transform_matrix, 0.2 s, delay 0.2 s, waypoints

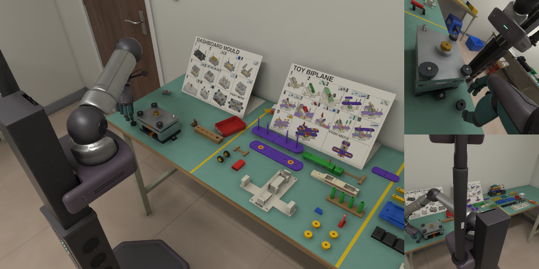R 397 347 60, -3 -3 -100, -70 -71 5, 42, tips 15 18 125, 24 76 126, 6 76 126, -10 40 66, -21 39 59. Base. Camera -232 -829 941, 52 58 -63, 69 -72 -8
matrix: 0.713 -0.701 -0.035 0.397 -0.702 -0.712 -0.033 0.347 -0.002 0.048 -0.999 0.060; gripper: 0.042; thumb: 0.015 0.018 0.125; index: 0.024 0.076 0.126; middle: 0.006 0.076 0.126; ring: -0.010 0.040 0.066; little: -0.021 0.039 0.059
base: 0.000 0.000 0.000

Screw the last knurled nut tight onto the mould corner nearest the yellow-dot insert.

matrix: 0.713 -0.700 -0.035 0.396 -0.701 -0.712 -0.033 0.344 -0.002 0.048 -0.999 0.021; gripper: 0.030; thumb: 0.015 0.024 0.125; index: 0.024 0.069 0.126; middle: 0.006 0.070 0.126; ring: -0.010 0.041 0.065
base: 0.000 0.000 0.001
